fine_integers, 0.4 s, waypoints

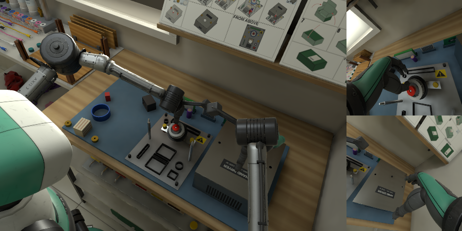R 583 -205 258, 0 -1 -100, 98 19 0, 96, tips 15 -12 123, 21 106 124, 4 106 125, -13 107 122, -28 104 102. L 592 96 111, 0 0 -100, -70 -71 0, 26, tips 14 -30 123, 24 -71 125, 6 -71 125, -10 -40 66, -22 -39 59. Base. Camera 179 -357 811, 44 50 -75, 78 -62 4
58265,-20473,25830,19966,24154,-160,9600,1500,-1209,12305,2110,10568,12423,396,10635,12531,-1254,10673,12161,-2815,10439,10221,59239,9604,11064,29028,-11951,24,2603,1353,-3016,12289,2415,-7122,12523,591,-7116,12507,-958,-3985,6590,-2152,-3909,5917,0,0,0

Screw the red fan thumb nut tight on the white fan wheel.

58134,-20760,25863,19970,24161,-107,9600,1492,-1200,12307,2113,10562,12425,393,10631,12533,-1256,10666,12164,-2816,10434,10224,58520,8509,10570,29034,-11906,-44,5990,2135,313,12328,2418,-7115,12525,588,-7123,12504,-961,-3977,6588,-2135,-3904,5915,25,-2,-2
